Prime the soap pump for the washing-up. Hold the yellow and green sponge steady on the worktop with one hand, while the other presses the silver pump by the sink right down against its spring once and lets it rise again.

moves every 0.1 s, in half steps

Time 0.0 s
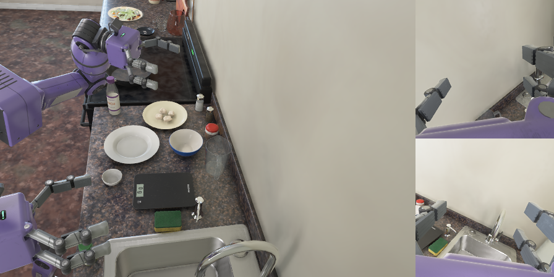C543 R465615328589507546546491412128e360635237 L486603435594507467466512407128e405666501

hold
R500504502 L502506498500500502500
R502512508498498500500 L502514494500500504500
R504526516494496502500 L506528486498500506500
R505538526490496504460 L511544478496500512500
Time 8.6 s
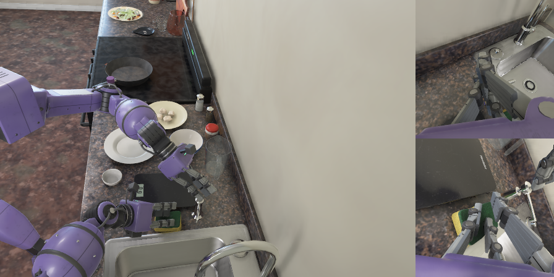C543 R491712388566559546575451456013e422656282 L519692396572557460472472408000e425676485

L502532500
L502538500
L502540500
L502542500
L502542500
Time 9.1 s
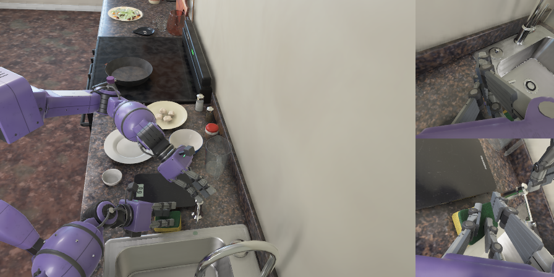C543 R491712388566559546575451456013e422656282 L519693396573555460471472409000e424678485

L502542500
L502542500
hold
hold
hold
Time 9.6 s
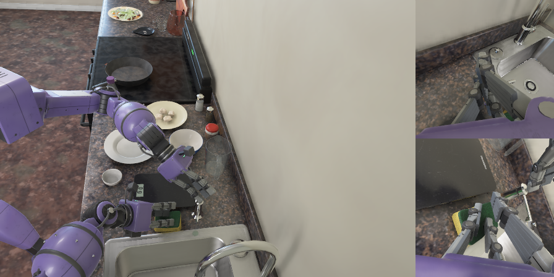C543 R491712388566559546575451456013e422657282 L519694396573555460471472409000e423679485

hold
hold
hold
hold
hold
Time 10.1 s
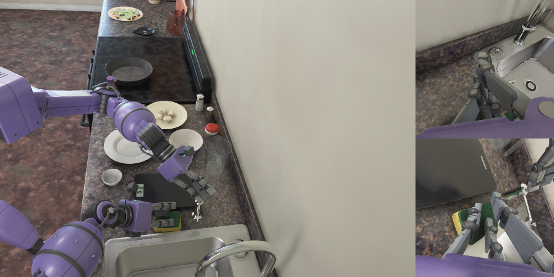C543 R490712388566559546575451456013e422657282 L519694396573555460471472409000e423679485

hold
hold
hold
hold
hold
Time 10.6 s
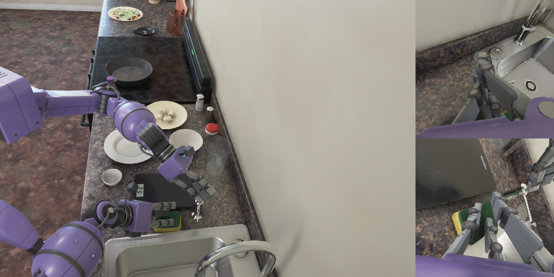C543 R490712388566559546575451456013e422657282 L519694396573555460471472409000e423679485

hold
hold
hold
hold
hold
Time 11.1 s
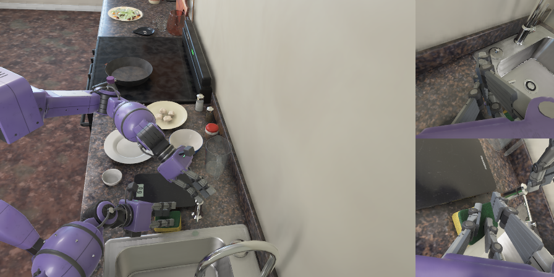C543 R491712388566559546575451456013e422657282 L519694396573555460471472409000e424679485

hold
hold
hold
hold
hold
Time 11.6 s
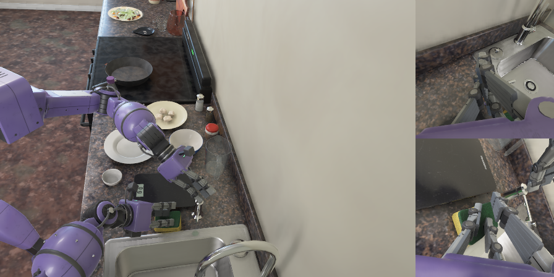C543 R491712388566559546575451456013e422656282 L519694396573555460471472409000e424679485

hold
hold
hold
hold
hold
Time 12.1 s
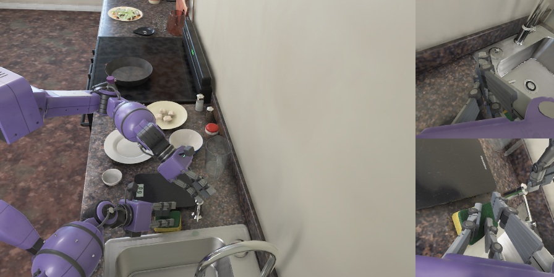C543 R491712388566559546575451456013e422656282 L519694396573555460471472409000e424679485

L502546500
L502550500
L502552500
L504552500e496510498
Le496508498
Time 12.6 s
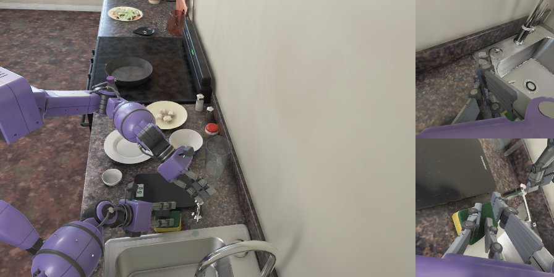C543 R490712388566559546575450456013e422657282 L519694396573555459471472409000e423679485

hold
hold
hold
hold
hold
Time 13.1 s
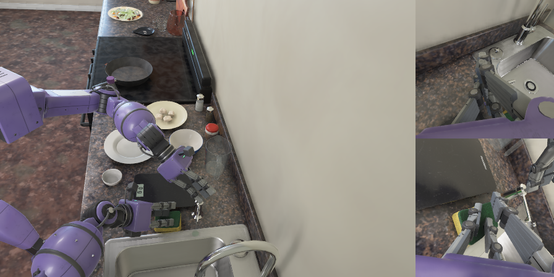C543 R490712388566559546575450456013e422656283 L519694396573555459471471409000e423678485

hold
hold
hold
hold
hold
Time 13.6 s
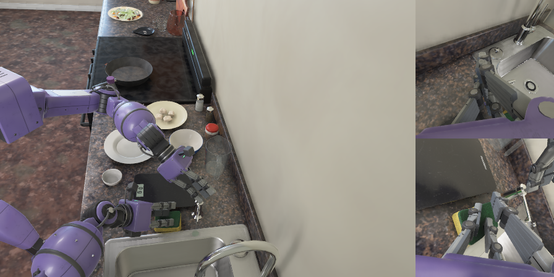C543 R490712388566559546575450456013e422656283 L519694396573555459471471409000e423678485

hold
hold
hold
hold
hold
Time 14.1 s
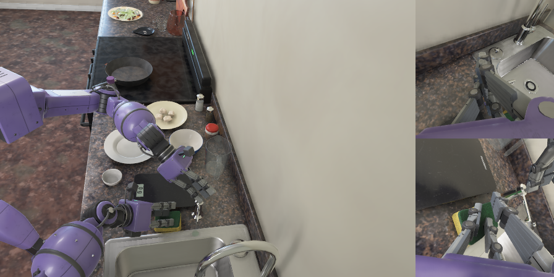C543 R490712388566559546575450456013e422656283 L519694396573555459471471409000e423678485

hold
hold
hold
hold
hold
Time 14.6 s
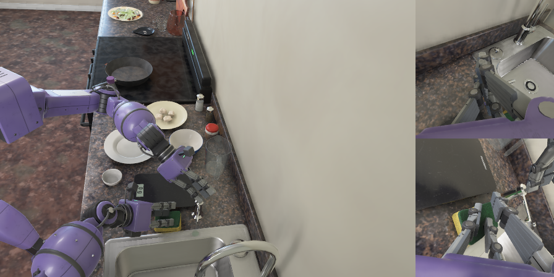C543 R490712388566559546575450456013e422656283 L519694396573555459471471409000e423678485

hold
hold
hold
hold
hold
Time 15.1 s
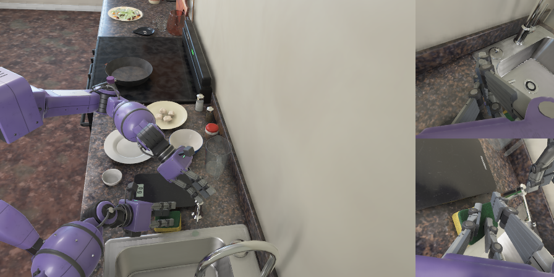C543 R490712388566559546575450456013e422656283 L519694396573555459471471409000e423678485

hold
hold
hold
hold
L502548500
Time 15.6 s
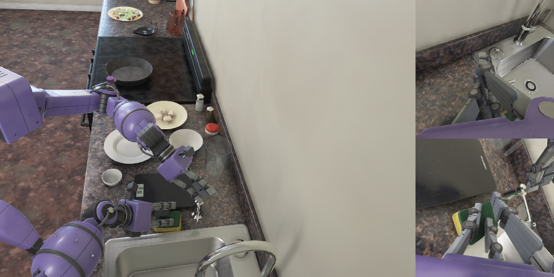C543 R490712388566559546575450456013e422656283 L519694396573555459471471409000e423678485

L502542500
L502530500
L502514500
L502498500
L500480500
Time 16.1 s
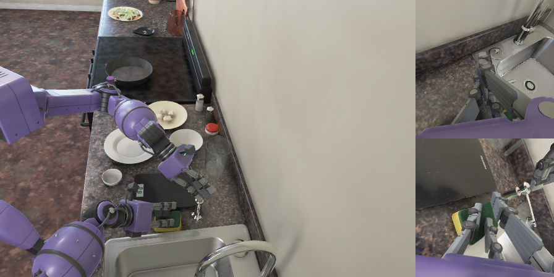C543 R491712388566559546575451456013e422656282 L519692396572557460471472408000e425676485

L496464502
R498510498500500504513 L494448504500500500540
L490446508500500500540e506464512
R500510500 L484452510500500500540e500464516
L478458511500500500540e491468520
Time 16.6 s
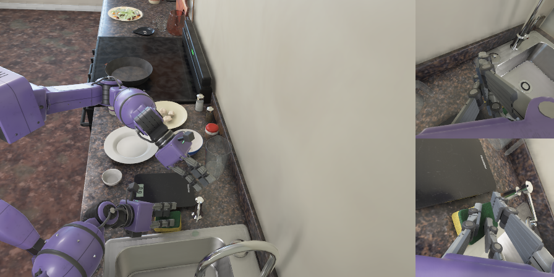C543 R491712388566560546575451456013e422656282 L517679398572557460472472408000e426668488

L472460515500500500540
R498504500 L467462519500500500540
R500492498 L465468521500500500540
R500472498 L467474519500500500540
R498454498 L467476519500500500540
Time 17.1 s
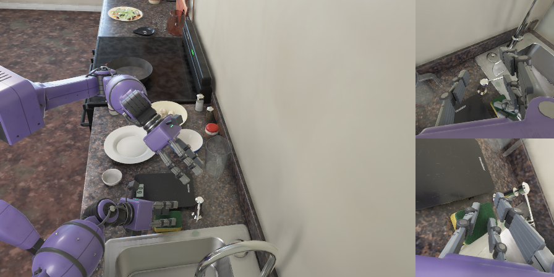C543 R491710387565560546576452456026e422653282 L508670402572557460472472408065e420663494

R494438496 L470478517500500500540
R488430490500502500540 L474484515502500500535
R476430485500500500540 L480488511
R469438479500500500540 L484492510500500502500
R463450473500500500540 L490494504
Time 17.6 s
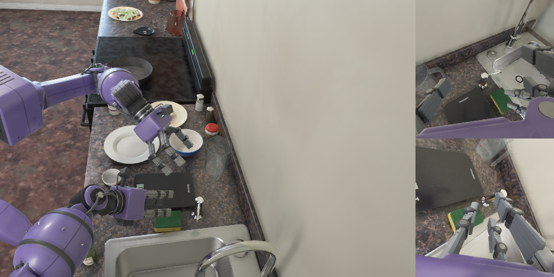C543 R486691384566560546575452455030e421639277 L501664407572557460472472408128e416663497

R461462473500500500540e475482461 L494496502
R465472475500500500540e477490467
R473484479500500500540e483486478
R482488488500500500540e488490486
R488494494500500502540e492496490
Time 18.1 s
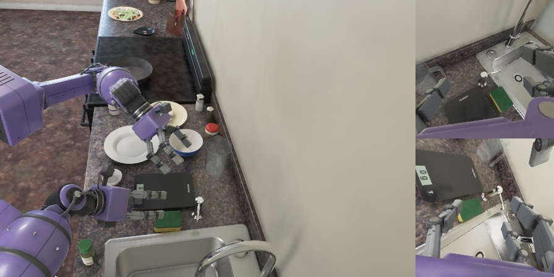C543 R478684378566560545575451455085e415635269 L500664407572557460472472408128e415663497

R494498498500498500534e496496496
hold
R500502500500500500500
hold
hold
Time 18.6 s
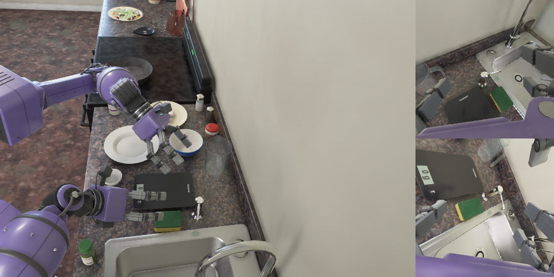C543 R476684378565560546575452456128e415634269 L500664407572557460472472408128e415663497

hold
hold
hold
hold
hold
